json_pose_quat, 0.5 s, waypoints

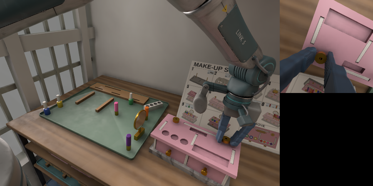R 584 -426 109, 0 0 -100, -8 100 0, 25. Base. Camera 111 -376 483, 75 44 -49, 52 -85 4
{"arm": {"position": [0.584, -0.426, 0.109], "rotation": [0.001, 0.040, -0.999, 0.000], "gripper": 0.025}, "base": [0.000, 0.000, 0.000]}

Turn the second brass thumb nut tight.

{"arm": {"position": [0.597, -0.433, 0.109], "rotation": [-0.003, -0.531, -0.847, 0.000], "gripper": 0.017}}
